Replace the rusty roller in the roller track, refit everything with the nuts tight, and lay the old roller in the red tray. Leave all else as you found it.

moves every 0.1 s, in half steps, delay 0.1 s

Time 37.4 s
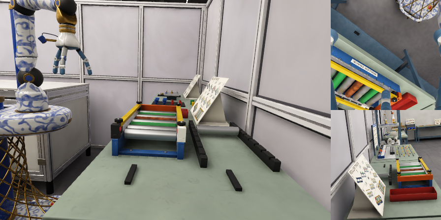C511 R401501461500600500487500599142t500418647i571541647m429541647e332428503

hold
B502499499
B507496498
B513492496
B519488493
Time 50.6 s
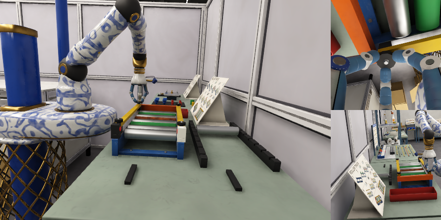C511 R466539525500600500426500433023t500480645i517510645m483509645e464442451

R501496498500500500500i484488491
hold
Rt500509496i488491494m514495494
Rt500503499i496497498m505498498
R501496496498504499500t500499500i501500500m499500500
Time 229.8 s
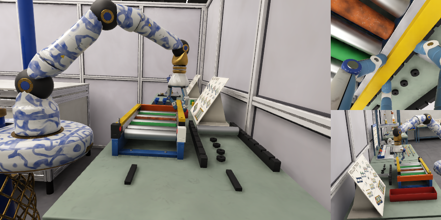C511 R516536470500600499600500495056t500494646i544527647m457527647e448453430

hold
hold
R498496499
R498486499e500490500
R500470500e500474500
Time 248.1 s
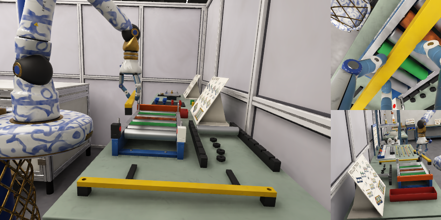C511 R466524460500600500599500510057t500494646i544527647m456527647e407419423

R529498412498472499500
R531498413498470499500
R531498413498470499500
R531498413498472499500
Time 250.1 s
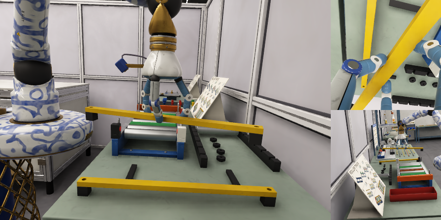C511 R499524363500600501533499594057t500493646i544526647m456527647e423438379

R530502415499472497500
R527516422499474497500
R524532434498478499500
R516552459498486499500
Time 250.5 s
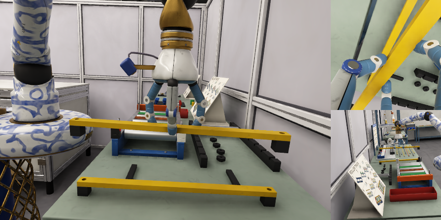C511 R505526345500600501513499599057t500493646i544526647m456527647e429450370

R509568484499494497500
R503572497
R502572501498500499500
R501566503
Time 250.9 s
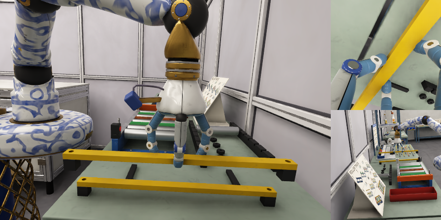C511 R507540339500600501506499600057t500493647i544526647m456527647e433458366

R499556502
R499544502
R499530502
R499514502
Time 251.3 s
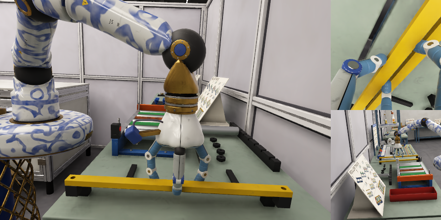C511 R507553339500600500505500600057t500493647i544526647m456527647e435463364

hold
R500496500
hold
R500498500
R499506502496500500500
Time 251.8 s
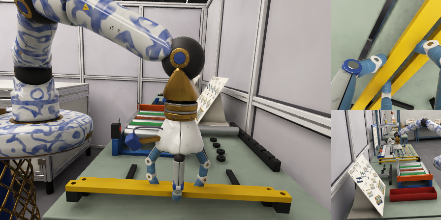C511 R507555339500600500506500600057t500493647i544526647m456527647e435464364

R501514503493500501500e504504501
R501514503493498501500
R499514502
R499510502497500501500
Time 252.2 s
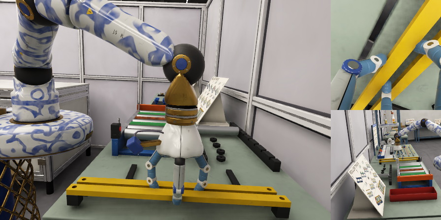C511 R508558339499600496505504600057t500493647i544526647m456527647e436464364

R500508500
hold
hold
hold
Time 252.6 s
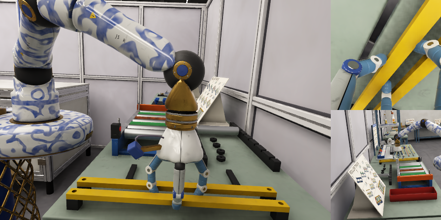C511 R508560339499600495505505600057t500493647i544526647m456527647e437465364

hold
Rt500497499i508505500m492505500
Rt500494499i512507499m488507499
Rt500494499
R500502500t500494499i509505499m491505499
Rt500492500i501500500m498500500
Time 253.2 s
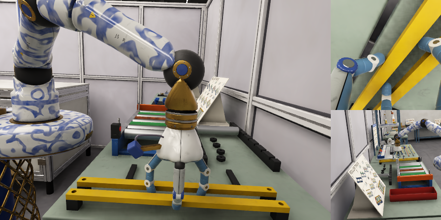C511 R508560339499600495505505600074t500489646i553532646m447532647e437465364

Rt500492501i498498500m501498500
Rm503497500
hold
hold
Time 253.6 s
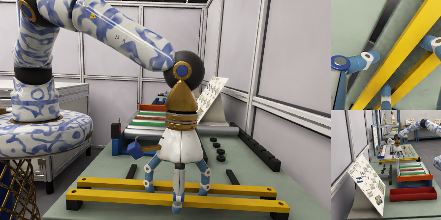C511 R508560339499600495505505600081t500480646i554531646m446532647e437465364

hold
R499472502
R499442502
R498416499
R500400500500500500500
